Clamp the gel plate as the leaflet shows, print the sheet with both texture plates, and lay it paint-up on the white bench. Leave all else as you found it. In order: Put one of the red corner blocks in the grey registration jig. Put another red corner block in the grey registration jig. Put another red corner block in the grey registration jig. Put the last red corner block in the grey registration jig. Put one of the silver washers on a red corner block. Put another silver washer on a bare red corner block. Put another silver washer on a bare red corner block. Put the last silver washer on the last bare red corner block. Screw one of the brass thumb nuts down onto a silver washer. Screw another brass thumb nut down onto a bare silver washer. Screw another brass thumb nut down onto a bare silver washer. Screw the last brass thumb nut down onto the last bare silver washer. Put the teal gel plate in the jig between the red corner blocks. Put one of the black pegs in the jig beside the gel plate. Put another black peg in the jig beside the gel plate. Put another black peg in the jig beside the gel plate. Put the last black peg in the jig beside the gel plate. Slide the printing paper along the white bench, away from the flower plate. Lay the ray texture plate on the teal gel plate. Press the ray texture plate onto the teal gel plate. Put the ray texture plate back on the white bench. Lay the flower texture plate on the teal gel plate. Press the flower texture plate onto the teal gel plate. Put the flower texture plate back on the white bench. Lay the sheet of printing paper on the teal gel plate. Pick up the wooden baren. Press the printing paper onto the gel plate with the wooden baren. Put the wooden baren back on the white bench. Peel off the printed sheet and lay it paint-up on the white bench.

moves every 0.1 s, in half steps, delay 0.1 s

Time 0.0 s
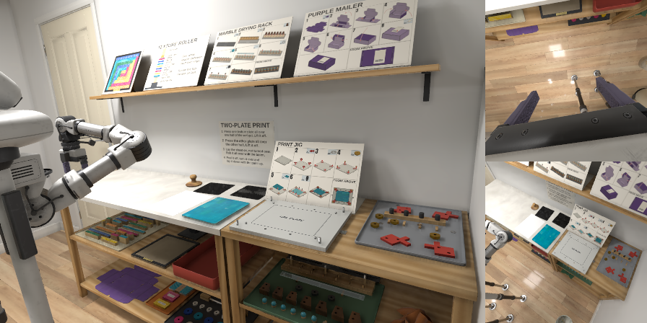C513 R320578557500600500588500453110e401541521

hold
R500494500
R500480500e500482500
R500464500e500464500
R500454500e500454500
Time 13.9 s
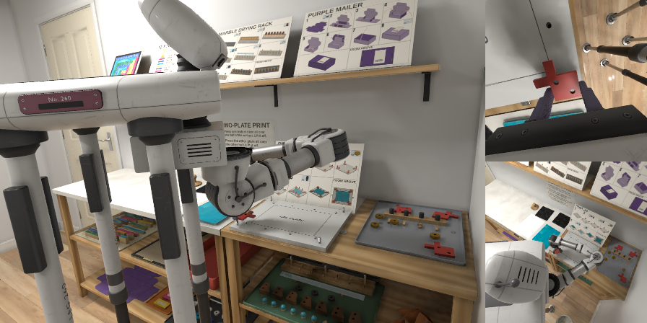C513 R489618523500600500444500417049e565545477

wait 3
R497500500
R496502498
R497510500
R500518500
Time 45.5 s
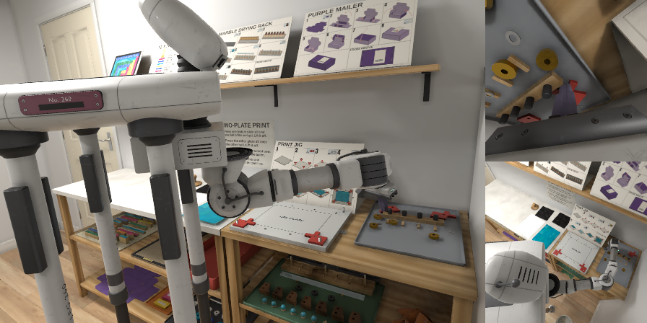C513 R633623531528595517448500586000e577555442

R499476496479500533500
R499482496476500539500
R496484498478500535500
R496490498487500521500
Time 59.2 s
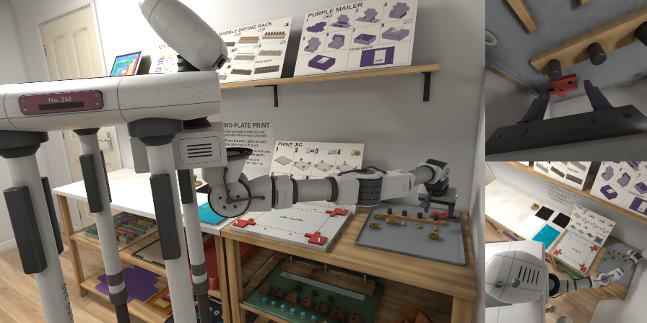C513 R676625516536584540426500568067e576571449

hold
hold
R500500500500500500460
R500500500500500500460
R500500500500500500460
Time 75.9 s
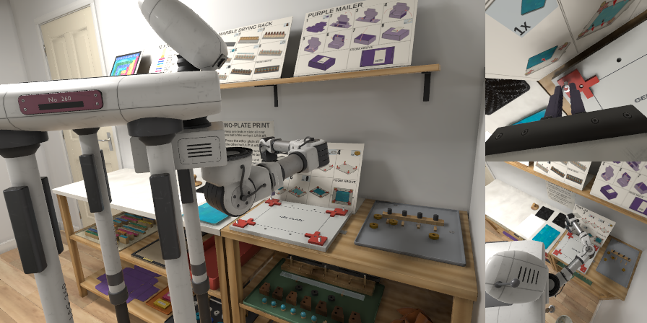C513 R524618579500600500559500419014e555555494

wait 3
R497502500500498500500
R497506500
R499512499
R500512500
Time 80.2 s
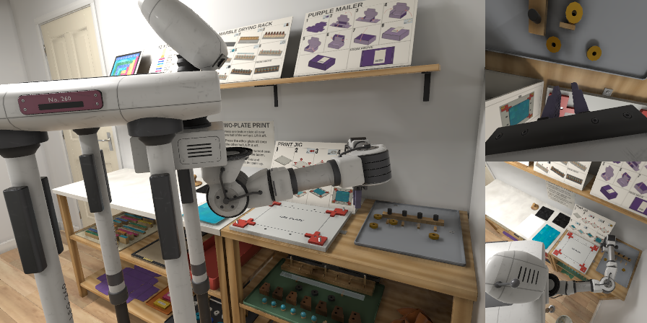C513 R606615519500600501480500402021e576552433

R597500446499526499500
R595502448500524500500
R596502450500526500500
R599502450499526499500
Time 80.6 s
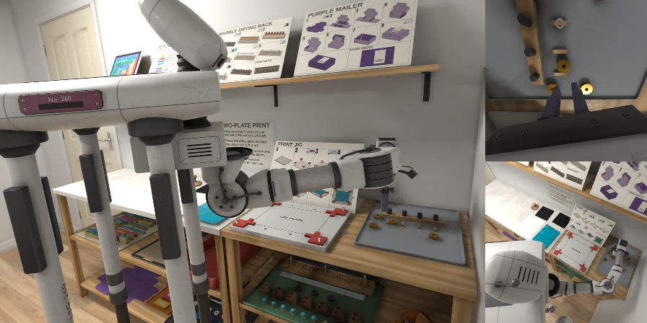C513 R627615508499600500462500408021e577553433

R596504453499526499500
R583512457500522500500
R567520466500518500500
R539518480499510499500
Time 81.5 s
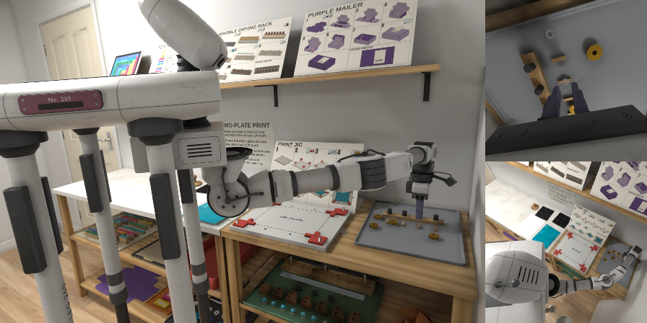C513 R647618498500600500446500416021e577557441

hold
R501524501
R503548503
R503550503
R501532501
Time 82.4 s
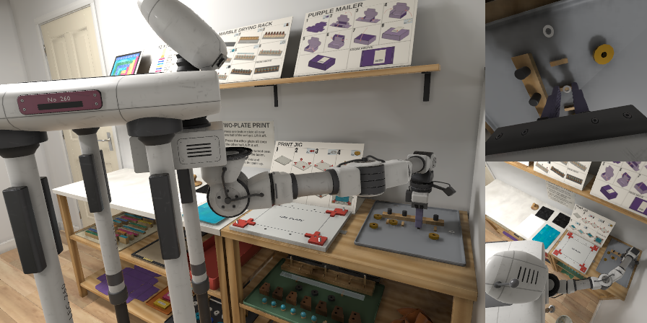C513 R648626498500600500446501416022e577562441

R500502500
hold
hold
R499502499500500500491
hold
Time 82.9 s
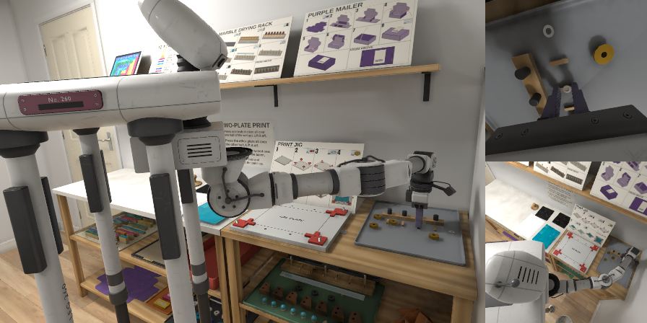C513 R648626498500600500446500416022e577562442

hold
hold
R500502500
hold
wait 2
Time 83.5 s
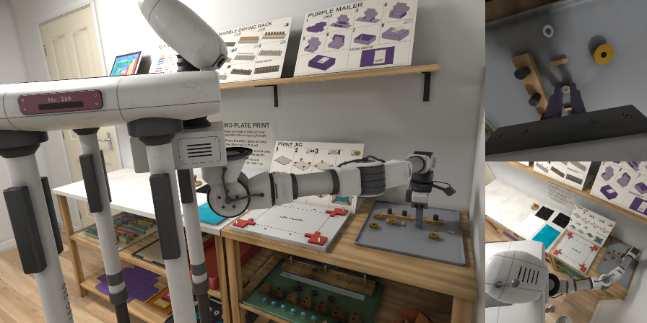C513 R648626498500600500446500416015e577562441

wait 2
R488464508500496500500
R471432519500488500500
R448436536500468500500
R428468546499450501500
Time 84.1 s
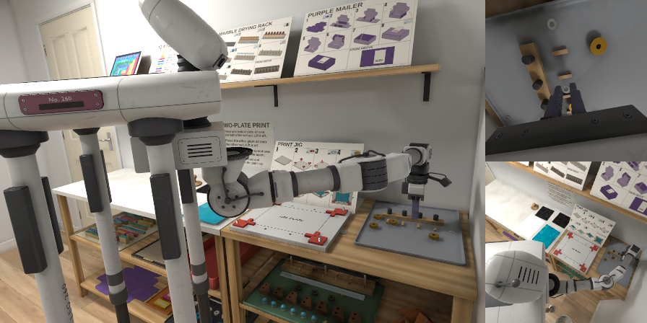C513 R639616503500600500461500408015e577556438

R420490555499444501500
R415498556501444501500
R415498556501446501500
R415498556501446501500
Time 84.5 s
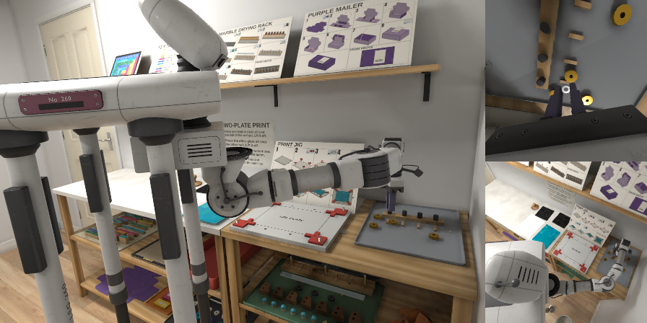C513 R621615515500600500501500400015e577554436

R417500558500446500500
R417500558500446500500
R415500556501446501500
R417502555500446503500
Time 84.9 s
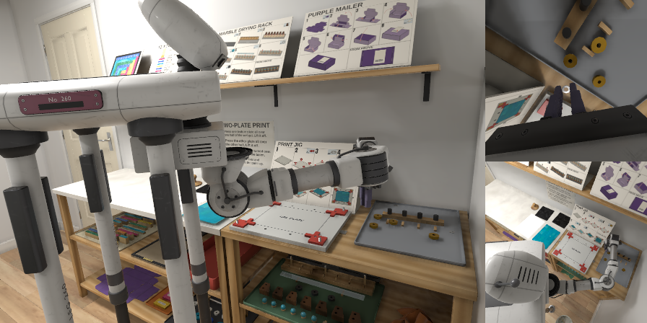C513 R603615527500600500540500408015e577553440

R427510548499454501500
R441518540500464500500
R468514522501480501500
R490506507
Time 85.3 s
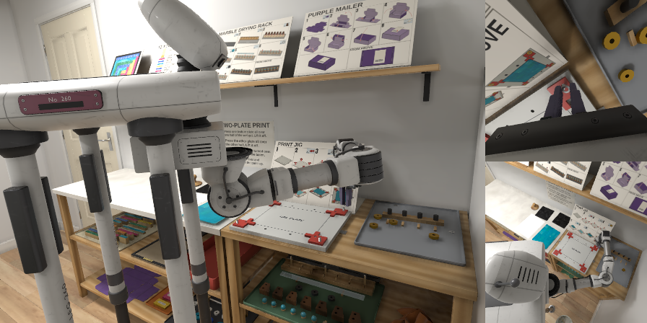C513 R593618534500600500559500419015e576554445

R500500500500500500500
hold
R500500500
hold
hold
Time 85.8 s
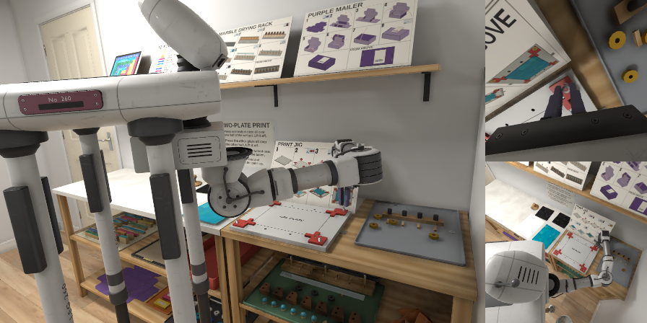C513 R593618534500600500559500419015e576554445

R499502499
hold
R499506499
R497510500
R499514501
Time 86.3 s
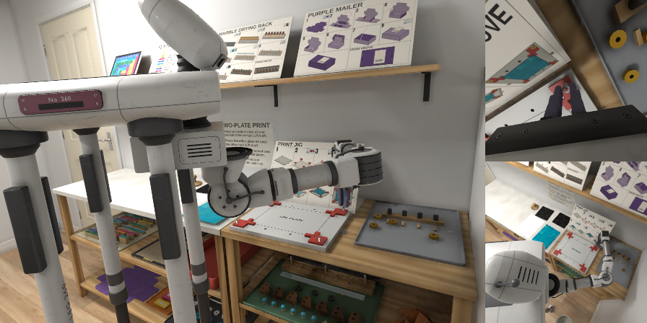C513 R593619534500600500559500419015e576555445

R500514500
R500516500
R500516500
R500512500
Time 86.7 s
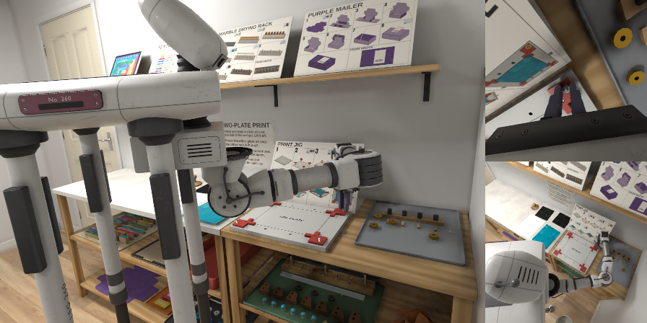C513 R593623534500600500559500419015e576557445

hold
hold
hold
R500500500500500500511
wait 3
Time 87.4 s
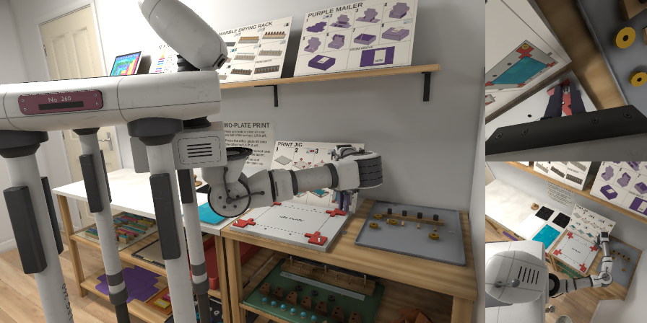C513 R593623534500600500559500419015e576557445

hold
hold
hold
hold
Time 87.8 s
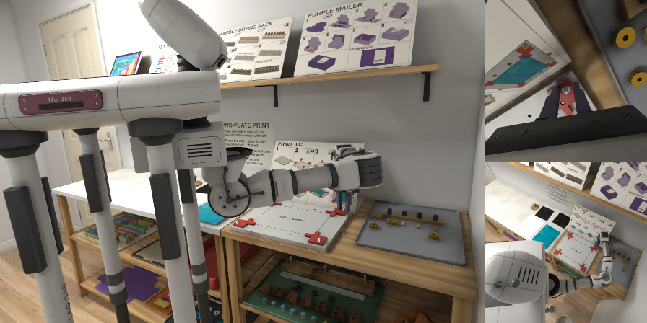C513 R593623534500600500559500419026e576557445

R500482500
R506464497500502500474
R527456482500514500500
R550464463500526500500
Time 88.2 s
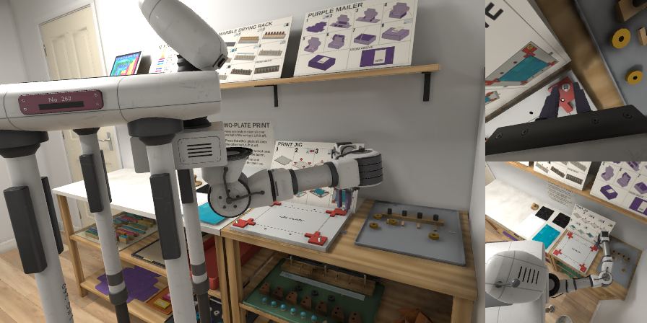C513 R594618533500600500558500418026e576554444

R570478449500538500500
R582490441500544500500
R586496440500546500500
R586498440500548500500
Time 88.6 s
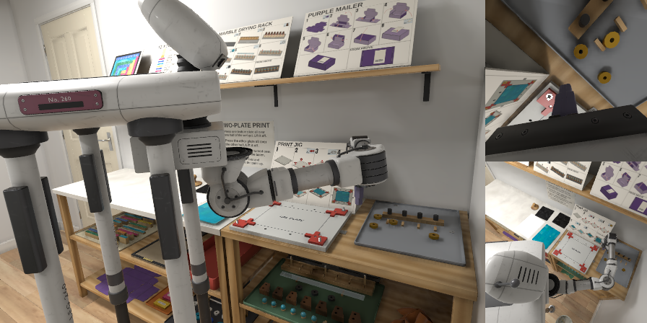C513 R609614522500600500532500405000e577552437

R585498438500548500500
R585498438500546500500
R586498437499546499500
R586498437499546499500
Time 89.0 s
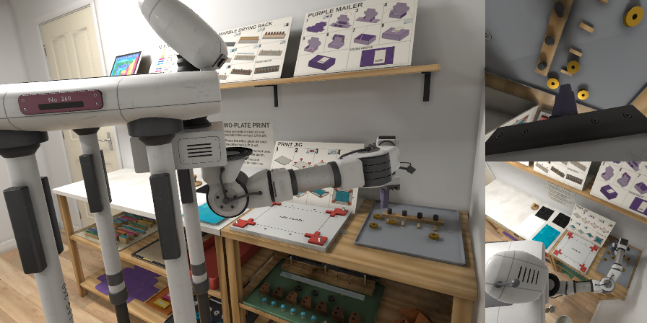C513 R630613507500600500493500400000e577553434

R586500440499546499500
R588502441499544496500
R595506446493532481500
R602510447485520464500
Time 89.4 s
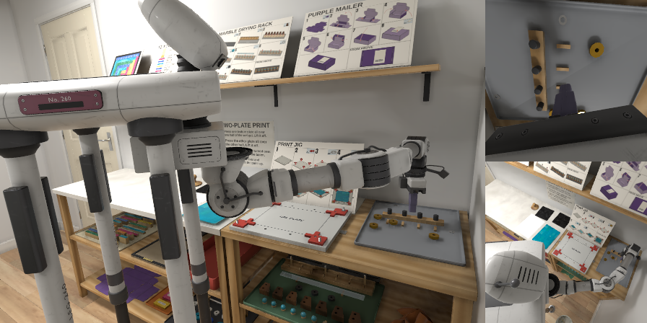C513 R647613496502600499465500406000e577555438

R607512453479508449500
R603512460477502444500
R564506477484498463500
R524502493
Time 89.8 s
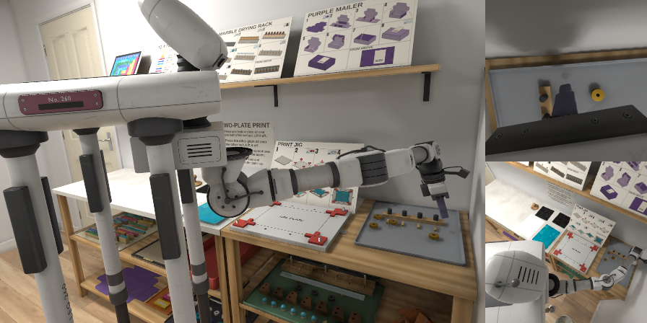C513 R668616486534593485459500409000e577555440

R504498502499498496500
hold
hold
hold
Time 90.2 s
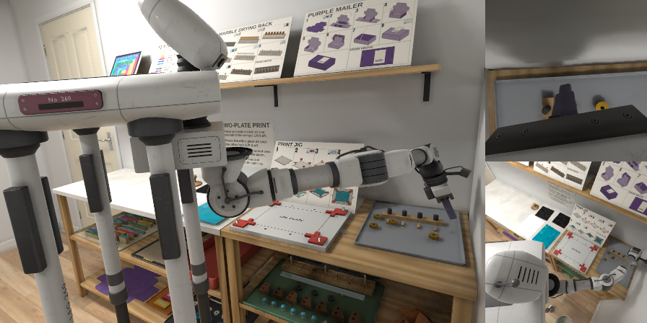C513 R669616486537591484460500408000e577554440

hold
R503536497
R506566494
R506564497
R503538500
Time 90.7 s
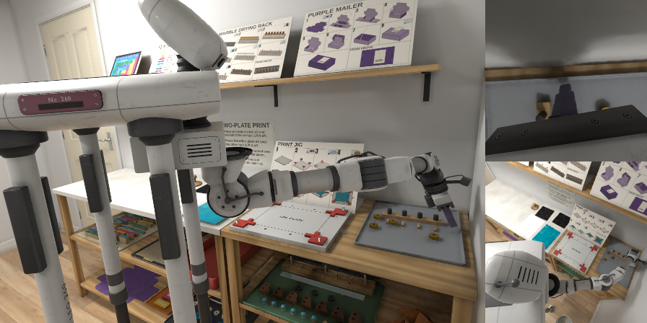C513 R670625485537592484460500408000e577560441

R500516500
hold
hold
R486506491
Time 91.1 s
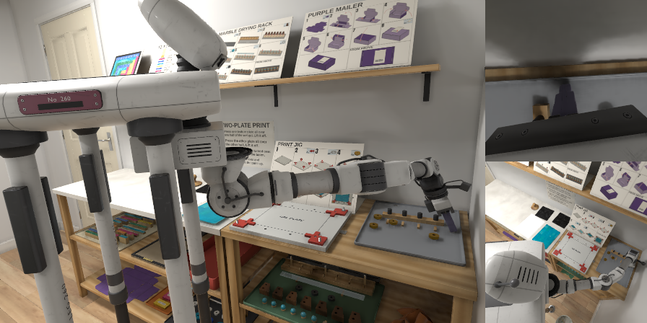C513 R670627485537591484460500408000e577561441

R472506482
R465506478
R465502478
R464502477
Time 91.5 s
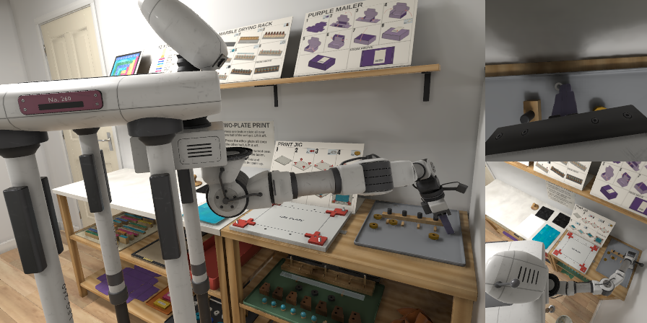C513 R663627481538591484460500408000e577557430

R467502479
R479502487
hold
R499502499
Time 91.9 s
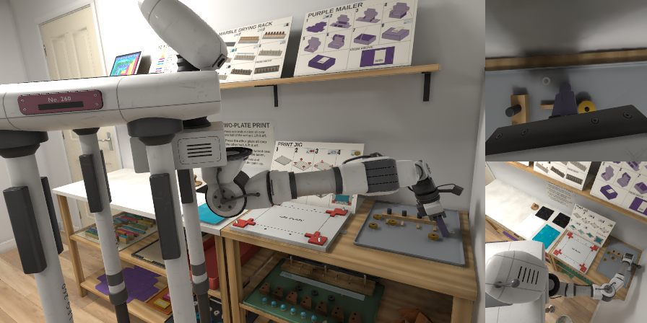C513 R659627479537591484460500408000e576555424

hold
R500500500501502501530
R499484501505504509500
R499466501509508519500
R499460501515514530500
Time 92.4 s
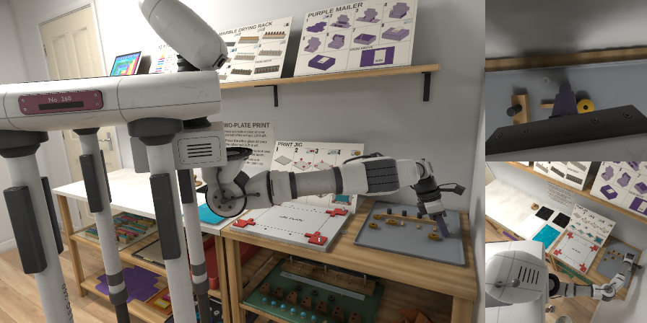C513 R659624479531594486457501410004e576555425

R496468501520520539500
R493474504523522544500
R493480504520516536500
R494490503
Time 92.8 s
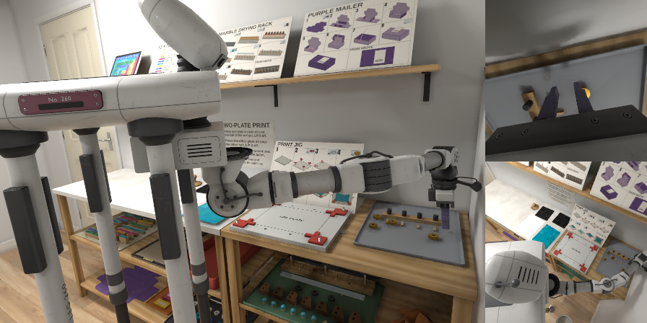C513 R658618480502600499445500416030e577558438

R499498499501502504500
hold
hold
hold
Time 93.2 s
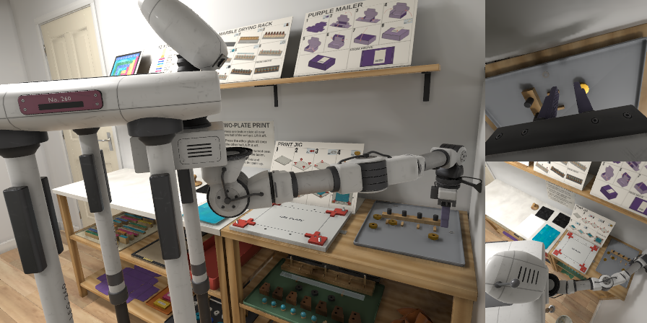C513 R658618480500600500444500417030e577558439

hold
R522508512492490486497
R542516524485480473497
R547520532482476467500
R547518529484478469500
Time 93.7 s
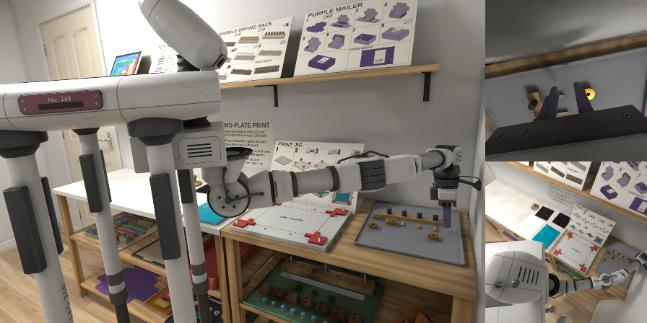C513 R664620484515599492454500411027e577559444

R532510519489486480500
R513502507496494490500
hold
hold
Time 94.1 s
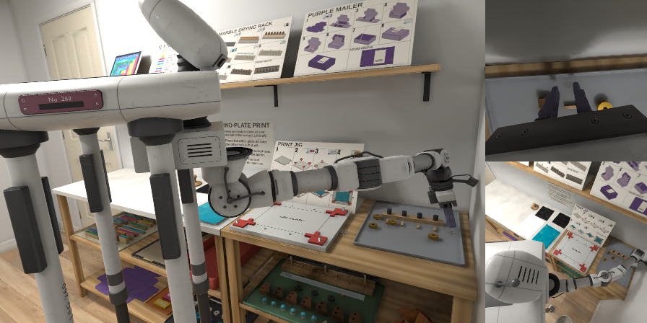C513 R668621486525596489460500408027e577559445

hold
hold
hold
R506518494
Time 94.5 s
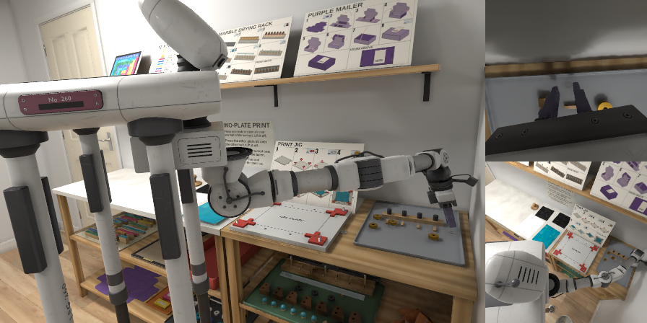C513 R668621486525596489460500408027e577559445

R510534490
R507534493
R503522497
hold
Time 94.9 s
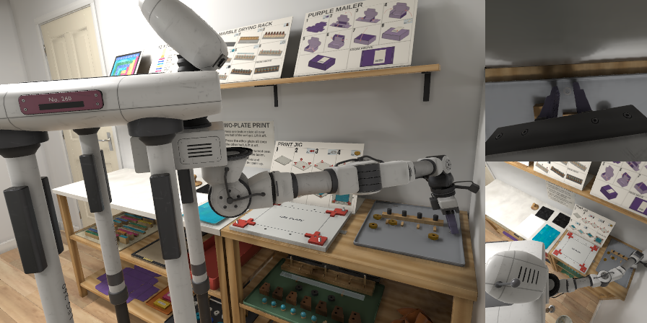C513 R670627485525596489460500408027e576563447

hold
R500506500
hold
hold
hold
R500504500
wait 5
R501502499
hold
hold
R500504497
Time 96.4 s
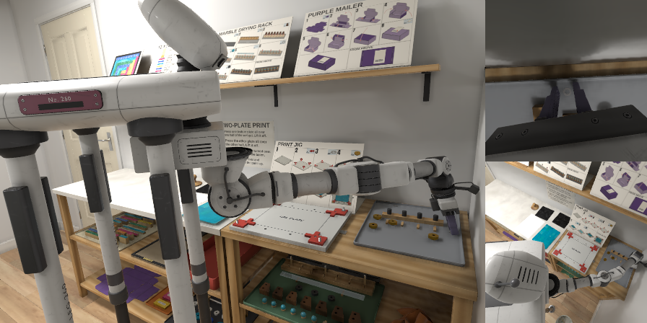C513 R670627485525596489460500408027e576563447

R500504497500502500486
hold
R501504499499500501500
hold
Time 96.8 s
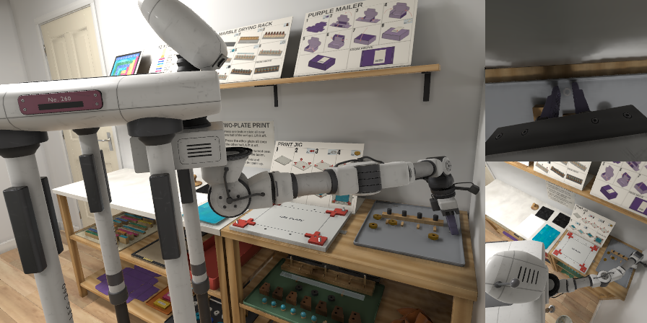C513 R670627484525596489459500409014e576563447

hold
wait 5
R499484499
R493464498
R472444499
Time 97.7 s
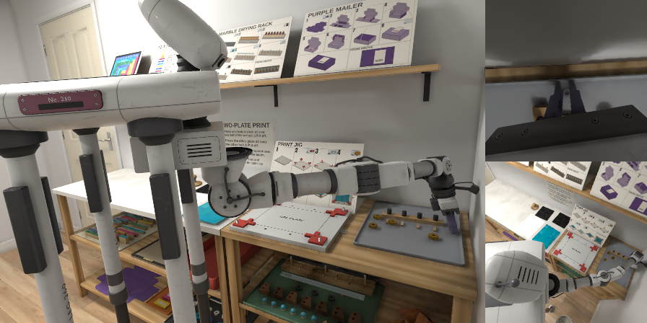C513 R670625484525596489459500409014e576561446

R445438500
R421450501500510500500
R401472506500524500500
R388488510500534500500
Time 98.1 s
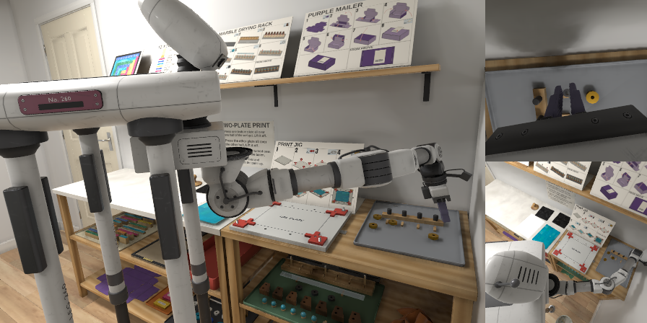C513 R657615484525596487455500411014e576549428

R384496512500534500500
R384498512501534501500
R384498512501534501500
R382498513501534501500e492484477
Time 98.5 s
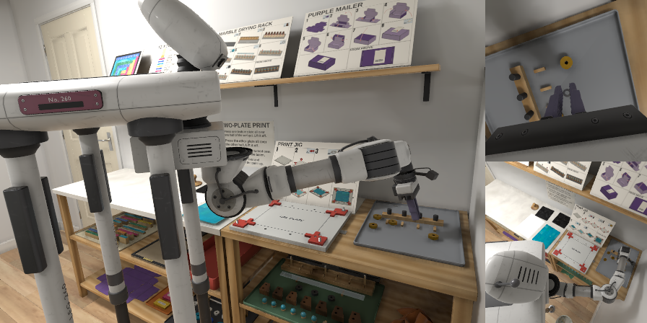C513 R632614486521596482434501425014e574542420

R382500513500534503500
R384500514500534503500
R385498516500534500500
R385500519500532500500
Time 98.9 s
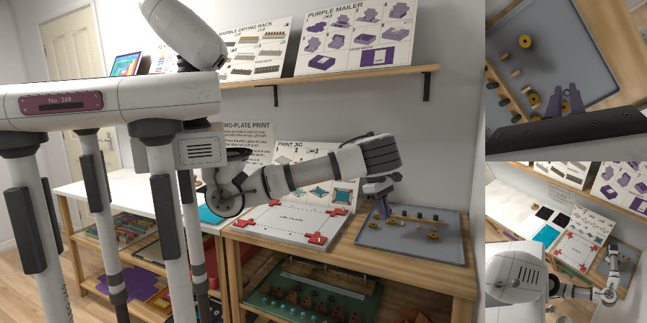C513 R608614489516596478418501443014e572539417

R385500521500532503500
R385500524500532503500
R385498524501532501500
R385500527500532500500
